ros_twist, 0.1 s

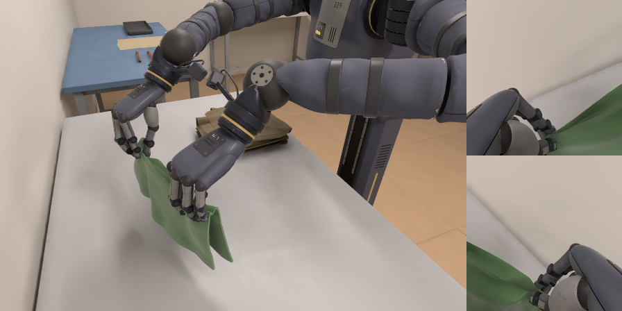R 641 202 198, 10 12 -99, 92 38 14, 3, tips 20 33 125, 21 52 126, 6 52 127, -13 47 122, -28 49 109. L 565 389 199, 15 -1 -99, -92 -38 -14, 2, tips 16 -32 125, 22 -50 125, 8 -49 126, -13 -47 122, -28 -49 109. Base. Camera 594 751 534, -22 -80 -56, -96 27 0

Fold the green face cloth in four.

right_twist: {linear: {x: -0.007, y: -0.006, z: -0.001}, angular: {x: 0.00, y: 0.00, z: 0.00}}
right_gripper: {position: 0.000}
right_thumb: {thumb_x: 0.000, thumb_y: 0.000, thumb_z: 0.000}
right_index: {index_x: 0.000, index_y: 0.000, index_z: 0.000}
right_middle: {middle_x: 0.000, middle_y: 0.000, middle_z: 0.000}
right_ring: {ring_x: 0.000, ring_y: 0.000, ring_z: 0.000}
right_little: {little_x: 0.000, little_y: 0.000, little_z: 0.000}
left_twist: {linear: {x: -0.012, y: -0.006, z: -0.003}, angular: {x: 0.00, y: 0.00, z: 0.00}}
left_gripper: {position: 0.000}
left_thumb: {thumb_x: 0.000, thumb_y: 0.000, thumb_z: 0.000}
left_index: {index_x: 0.000, index_y: 0.000, index_z: 0.000}
left_middle: {middle_x: 0.000, middle_y: 0.000, middle_z: 0.000}
left_ring: {ring_x: 0.000, ring_y: 0.000, ring_z: 0.000}
left_little: {little_x: 0.000, little_y: 0.000, little_z: 0.000}
cmd_vel: {linear: {x: 0.000, y: 0.000}, angular: {z: 0.00}}
